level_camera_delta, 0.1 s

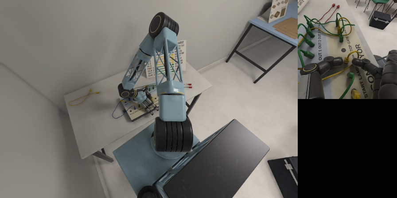R 24 912 566, 72 68 13, 24 -6 -97, 23, tips 0 -24 158, 30 121 161, 0 23 160, -30 124 157. Base. Head -37 58. Camera 971, 0 85 53, 100 0 0

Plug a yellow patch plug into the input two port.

R498493500t500499500i500505496m500499500r500501499 B500500500
